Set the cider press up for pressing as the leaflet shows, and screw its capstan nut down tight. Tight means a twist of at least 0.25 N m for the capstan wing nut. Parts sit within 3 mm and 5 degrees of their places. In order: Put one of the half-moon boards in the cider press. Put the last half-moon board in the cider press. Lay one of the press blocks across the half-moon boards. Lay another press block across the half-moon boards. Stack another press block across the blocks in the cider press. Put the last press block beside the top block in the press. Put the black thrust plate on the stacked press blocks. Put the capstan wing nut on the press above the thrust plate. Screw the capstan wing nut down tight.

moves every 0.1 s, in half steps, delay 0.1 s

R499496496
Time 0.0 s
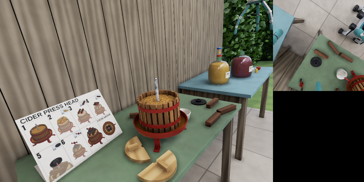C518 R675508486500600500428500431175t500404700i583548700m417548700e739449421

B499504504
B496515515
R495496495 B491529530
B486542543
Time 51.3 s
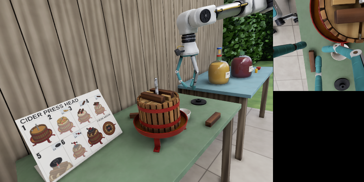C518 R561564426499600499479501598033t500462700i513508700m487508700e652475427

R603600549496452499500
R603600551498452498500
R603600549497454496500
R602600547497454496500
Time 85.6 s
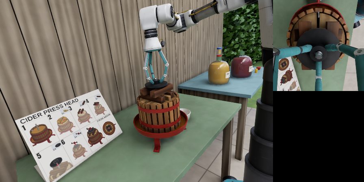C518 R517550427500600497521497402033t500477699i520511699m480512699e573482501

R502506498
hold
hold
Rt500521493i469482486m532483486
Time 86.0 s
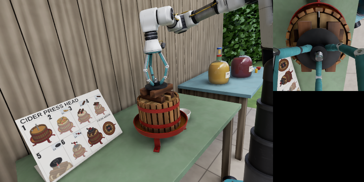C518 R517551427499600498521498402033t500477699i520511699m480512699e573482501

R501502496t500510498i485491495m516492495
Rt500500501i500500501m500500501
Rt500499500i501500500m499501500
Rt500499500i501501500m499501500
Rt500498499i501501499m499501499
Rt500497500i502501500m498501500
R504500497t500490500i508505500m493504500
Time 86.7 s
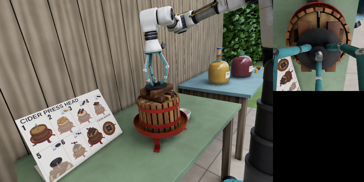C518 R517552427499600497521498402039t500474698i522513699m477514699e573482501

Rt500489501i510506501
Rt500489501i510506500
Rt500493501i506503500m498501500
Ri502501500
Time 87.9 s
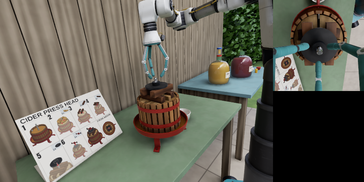C518 R517541429500600497519498402054t500466699i528516700m471517700e573478502

R522510618502538500500m501500500
R527526637502544500500
R531538645502546500500
R535548646502548500500
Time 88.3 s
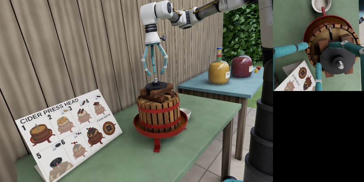C518 R521544453499600498493498400057t500466699i530518699m470518700e590477514

R536552644502546500500
R540558642502544500500
R542560639502542500500e602498531
R543564637502542500500
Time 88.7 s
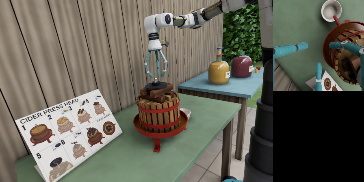C518 R525553475499600498470498405057t500466699i530518699m470518700e604478520

R543564637502542500500
R543566637502542500500
R543566637502542500500
R544566639502542500500
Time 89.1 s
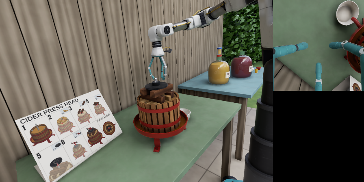C518 R533566502500600499445499417057t500466699i530518699m470518700e621478524

R543564637502542500500
R542564639502542500500
R542564639502544500500e522502501
R542564639502544500500e510502500
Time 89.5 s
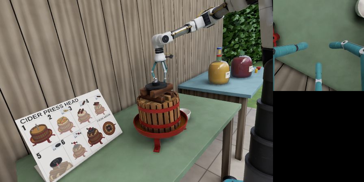C518 R539578526500600499426499433057t500466699i530518699m470518700e628479525

R542562639502544500500
R542562639502542500500
R542562639502542500500
R541566631502540500500
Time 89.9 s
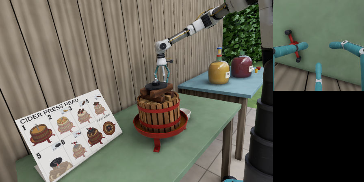C518 R545587548500600499412500452057t500466699i530518699m470518700e628480525

R537570620502538500500
R531568594504530499500
R522560563504520499500
R513542532
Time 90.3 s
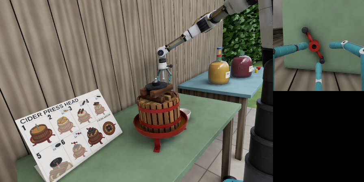C518 R550601569501600499404501472056t500466699i530518699m470518700e620488522

R506522513502504502500
hold
hold
hold
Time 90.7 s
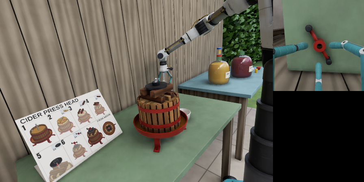C518 R551605571500600500404500474057t500466699i530518699m470518700e618490521

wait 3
R503494493
hold
hold
R501494496
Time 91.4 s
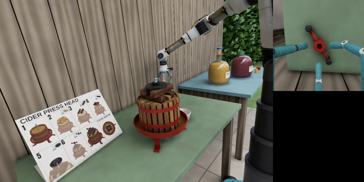C518 R551604571500600500403500474057t500466699i530518699m470518700e618489522

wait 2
R501500496
R500516498
R498536498
R496558499
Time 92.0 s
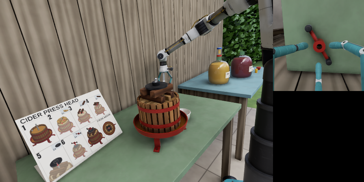C518 R550607571500600500404500474057t500466699i530518699m470518700e617491521

R498570498
R499564496
R501550496
R503528495
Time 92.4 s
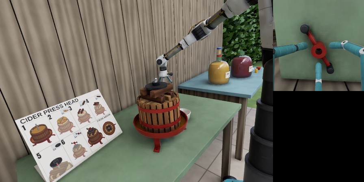C518 R550618571500600499404500474056t500466699i530518699m470518700e610499516

hold
hold
hold
hold
Rt500505500i496497500m505497500
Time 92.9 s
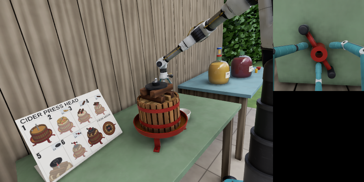C518 R550620571500600500404500474057t500466699i530518699m470518700e608500515

Rt500511500i491494500m510494500
Rt500512500i490494500m511493500
Rt500502500i497499500m503498499
Rt500508498i489494497m511494496
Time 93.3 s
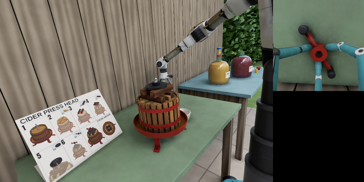C518 R550620571500600500404500474037t500476699i522513699m479512699e608500515

Rt500516495i479488493m521488492
Rt500522493i472484489m528484489
Rt500520493
Rm526486489
R501492496
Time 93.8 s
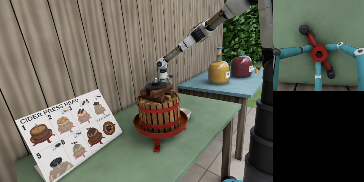C518 R550620571500600500404500474032t500479698i521512699m481510699e608500515

R501484496t500518494m527487489e490494498
R501470496
R503448491
R502424486502496500500
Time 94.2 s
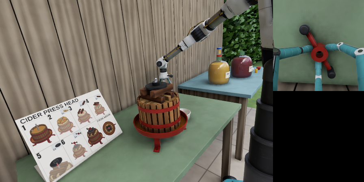C518 R550618571500600500404500474032t500479698i521512699m481511699e610497517

R499408466500486500500
R491400439500472500500
R484402407500458500500
R478408386500450500500
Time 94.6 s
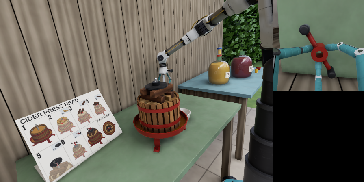C518 R549606567500600500406500467032t500479698i521512699m481511699e619490522

R476414374500444500500i471485488m527487489
R474420370498440500500
R474422368498440500500e517470507
R474424368498440498500
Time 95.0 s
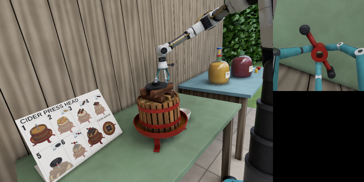C518 R545592547500600501421501439032t500479698i521512699m481511699e628482525

R474426368500440498500
R474426368500440498500
R474426368498440500500
R474424368498440500500
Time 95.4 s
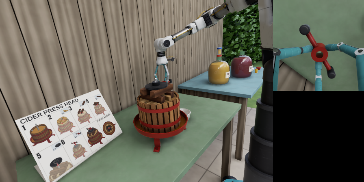C518 R541578522500600501451501413032t500479698i521512699m481511699e628478525

R474422370498440500500
R476420370500438498500t500517495m528488489
R476420370500438498500e455490497
R478420370500438500500e451488495
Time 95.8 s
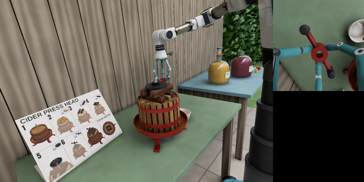C518 R537566500500600501485501401032t500479698i521512699m482511699e622477525

R478420372498438500500e444490492
R478422372498438498500e431490488
R476424370500438498500i471486489
R472428369500440500500
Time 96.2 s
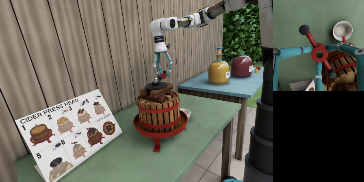C518 R533553479500600501521501402032t500479698i521512699m482511699e610476523

R469432367500440500500
R465438366500442500500
R459444365500444500500e390488454
R453452364500446498500e387484447
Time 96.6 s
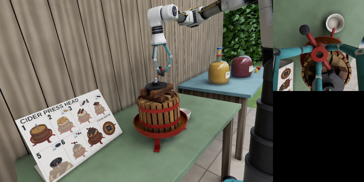C518 R528542456500600501554501416032t500480698i521512699m482511699e592475516

R451460368500450498500
R453470378498454500500
R462484397498464500500i470486488m529488489
R470498424498472500500
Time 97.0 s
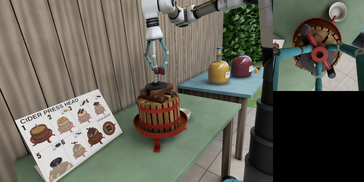C518 R520536434500600501576500435032t500480698i521512699m482511699e574473504

R482504450500482500500
R492504475
hold
R501498496
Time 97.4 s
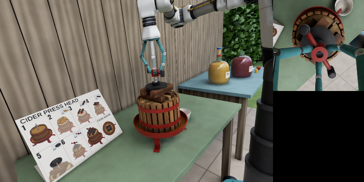C518 R517537426501600501582500443032t500479698i520514699m482512699e569474500

hold
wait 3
R502496498
Rt500516496i471484488m529488489
hold
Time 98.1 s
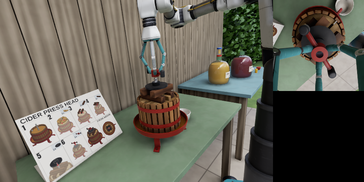C518 R517538426500600500582500443032t500479698i520514699m482512699e569474500

hold
R502498498
R502500498
R500502500
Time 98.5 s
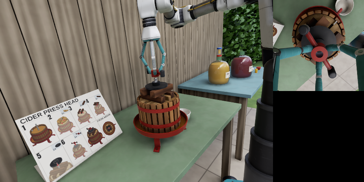C518 R517538426500600500582500443032t500479699i521513699m482511699e569474500

R500506500500500502500
R502508498
R502510498
R501510496
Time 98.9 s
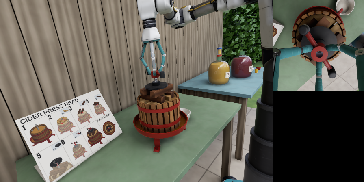C518 R516539427500600500582500443032t500479699i521513699m482511699e570475500

R501510496t500517495i471483488m529489489
Rt500516495i472483488
hold
R502496498
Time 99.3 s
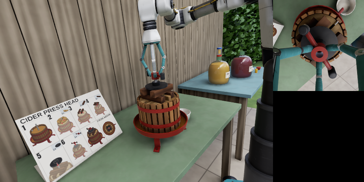C518 R516541426500600500582501443032t500479699i521513699m482512699e570476500

hold
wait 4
R502498500500522500500
R502498500498560500500
R502498502498594500500
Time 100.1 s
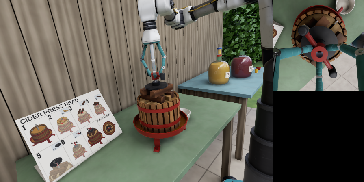C518 R516541426500600500575500433032t500479699i522511699m483514699e570476500

R502498502500612500500i470486488m526485489
R504500501500618498500
R504500499500620500500t501516495i469488488m525484489
R504498499500622500500
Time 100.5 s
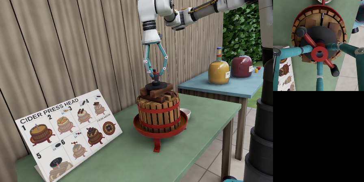C518 R516541427500600500526500403032t500479699i522511699m484514699e570478500

R504498499500622500500
R504498499500622500500
R504498499500622500500t501516495i469488488m525483489
R504500499500622500500
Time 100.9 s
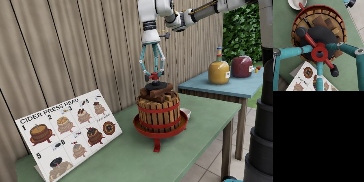C518 R517541427500600499448499414032t500479698i522512699m483513699e571480500

R504498497500622500500
R504498497500622500500
R504498497500622500500
R502498498500622500500t501516495i469485488
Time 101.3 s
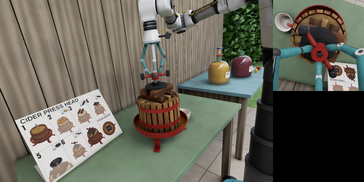C518 R517541427500600499408500461032t500479699i521513699m482511699e571482500

R502500498500622500500
R502498498500622500500
R504498497500622500500
R504498497500620500500
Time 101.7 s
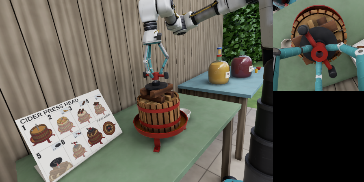C518 R517541427500600499408500539032t500479699i521513699m482511699e572485499

R501500496502620500500
R501498496502618500500
R502498498500590500500
R502498498500552500500
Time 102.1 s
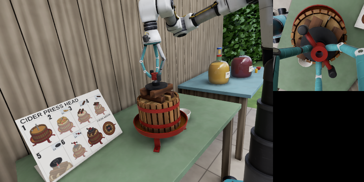C518 R517541427500600500447500585032t500479699i521513699m482511699e571487498

hold
Rt501517495m526487490
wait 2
Rt500489501i510506501m491505501
Rt500485503i513507503m487507503
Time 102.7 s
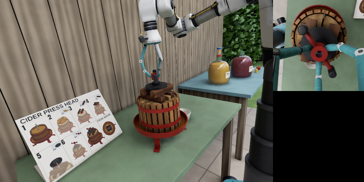C518 R517541427500600500460500592032t500478699i521513699m482511699e571488498

Rt500485502i513508502
R502500498t500485502i513507502m487508502
R501500496t500485501i513507501m487508501
Rt500485501i513507501m487508501
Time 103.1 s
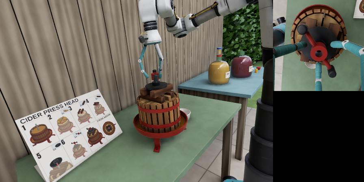C518 R517541427500600500460500592065t500460701i535521701m468518702e571488498

Rt500485500i513508500m486507500
Rt500485499i513508499m486507499
Rt500485499i513508499m486507499
Rt500489500i512506499m487508499
